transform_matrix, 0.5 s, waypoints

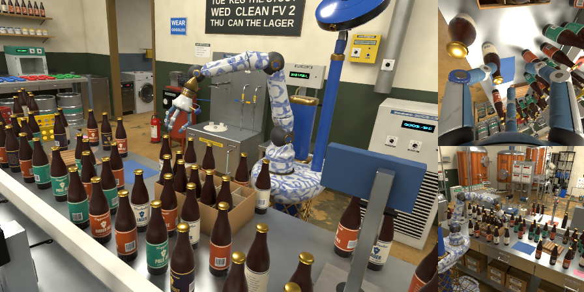R 428 -353 284, 33 -22 -92, 77 -50 40, 56, tips 0 -36 147, 31 18 146, -31 18 146. Base. Camera 1250 480 632, -77 -54 -34, -59 80 5
matrix: 0.550 0.768 0.328 0.428 0.835 -0.502 -0.224 -0.353 -0.007 0.397 -0.918 0.284; gripper: 0.056; thumb: 0.000 -0.036 0.147; index: 0.031 0.018 0.146; middle: -0.031 0.018 0.146
base: 0.000 0.000 0.000

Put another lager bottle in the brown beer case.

matrix: 0.700 0.652 0.290 0.393 0.714 -0.637 -0.292 -0.411 -0.005 0.412 -0.911 0.272
